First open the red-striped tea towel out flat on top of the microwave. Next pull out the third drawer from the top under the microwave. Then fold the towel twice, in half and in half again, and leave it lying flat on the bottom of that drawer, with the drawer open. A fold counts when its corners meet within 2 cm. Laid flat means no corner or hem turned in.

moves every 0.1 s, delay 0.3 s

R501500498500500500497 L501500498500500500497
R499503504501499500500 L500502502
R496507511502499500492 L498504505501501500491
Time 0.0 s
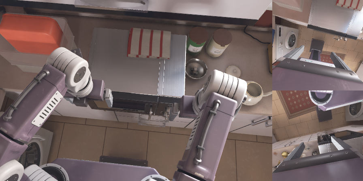C571 R543670283500600500401500510110e519612224 L465675298500600500599500490110e433613243

R491513521504498500500 L495507511503502499500
R486518531505497500494 L493509517505502499494
R483521538506497500500 L491511522505502499500
R482523543507496500493 L490513524505502499493
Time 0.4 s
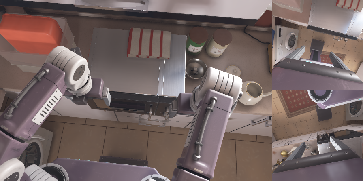C571 R542672287500600502400500509101e520612225 L464677301500600501599500489101e433613244

R481523545507496500500 L490513525505502498500
R481523545508496500494 L490512525506503498494
R481523545508496500500 L489512525506503498500
R481523545508496501493 L489513524506502498493
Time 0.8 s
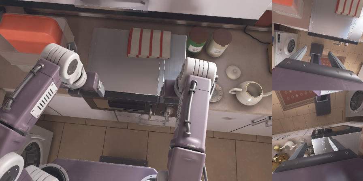C571 R534681304501600509400500504088e521613232 L460682310503600507599498486088e432614246

R481523545508496501500 L490513524506502498500
R481523544508496501493 L490512524506502499493
R481523544508496501500 L490512524506502499500
R481523544508496501494 L490513524505503498494
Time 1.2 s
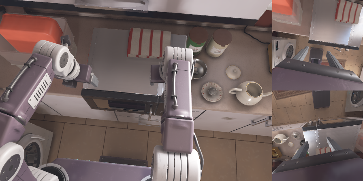C571 R525691324500598519400500498075e521616244 L455687322507599515598496482075e432614249

R481523544508496501500 L490512524505503498500
R481523545508496501493 L489512524506502498493
R481523544508496501500 L489512524506502498500
R481523544508496501495 L490512524505503498495
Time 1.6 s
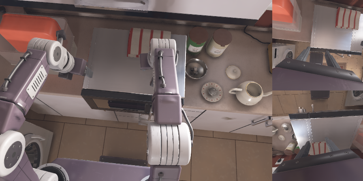C571 R517701343498596528400500492062e519622258 L450693333511597521597494477062e431616254

R482522542508496501500 L491512522505503498500
R484520538507496501500 L491511520505502498500
R487516530506497501500 L493509516504501499500
R492511521505498501500 L496506511503501499500
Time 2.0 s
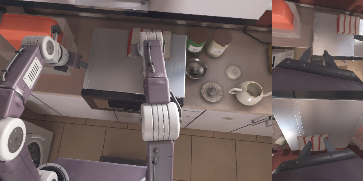C571 R509709360496593535401500487050e516632272 L445698343514595527596493474050e429618261

R496506511 L498502505
R500501502502500501497 L500500499501500500497
L501500497501500500497
R502499497
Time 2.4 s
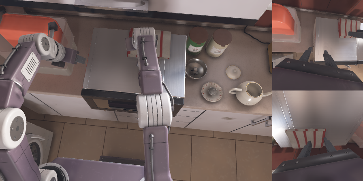C571 R503717375493590542401500483050e514643281 L442702352518593532595492471050e428621266

hold
L502499499
hold
hold
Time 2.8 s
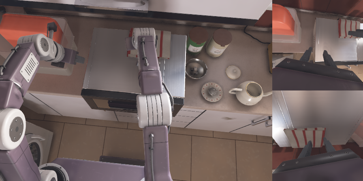C571 R503717376492590543401500483047e514644282 L441702351518593532595492471047e427621266

hold
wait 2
R501500496
R502500495 L502500497
R502500494 L503499496
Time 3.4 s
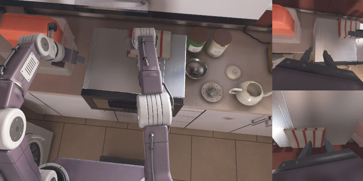C571 R503717376492590543401500483047e514644282 L442702352518593532595492471047e427621266

hold
hold
hold
R500507502
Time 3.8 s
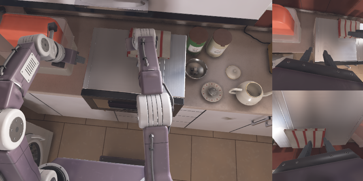C571 R503717375492590543401500483047e514643281 L442702351518593533595492471047e427621266

R499515507500499499500
R498522510501499500500
R498526511
R500523507
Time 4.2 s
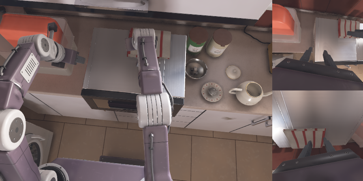C571 R503718376492590543401500483047e514644282 L442702351518593532595492471047e428621265

R500517501501500500500
R501509497
hold
hold
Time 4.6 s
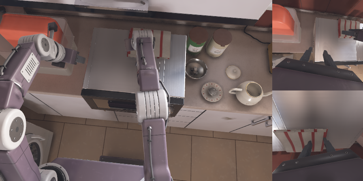C571 R502729381492590543402500482047e513654287 L442702351518593532595492471047e428621265

hold
hold
R501502496
R501505496500501500500
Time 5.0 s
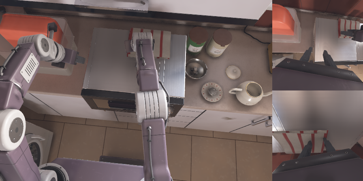C571 R501730381492590544402500482047e513655287 L442702351518593533595492471047e427620265

R501506496
R501505497
R502505496
R502506496
R501500497
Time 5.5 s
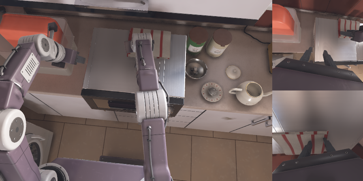C571 R501732381493590544401500483047e513655287 L442702351518593532595492471047e428621265

R502499496
hold
hold
R501500496
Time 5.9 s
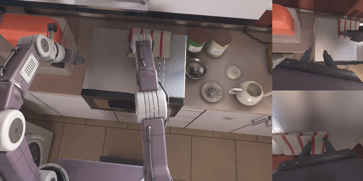C571 R501732381493589544401500483047e513655288 L442702351518593533595492471047e428621265

hold
hold
R502502497
R502503497501500500490
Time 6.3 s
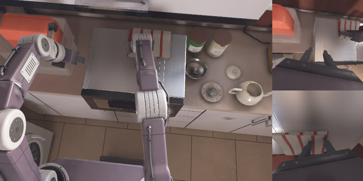C571 R501732381493590544401500483047e513655287 L442702351518593532595492471047e428621265

R502502496501500500490
R501502496500500500490
R501503497500500500490
R502503497500500500490
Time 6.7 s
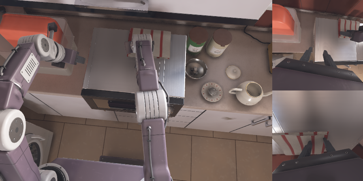C571 R501732381493589545401500483047e513655287 L442702351518593533595492471047e428621265

R502502497499500500490
R502502497499500500490
R502503497500500500490
R502502496500500500491
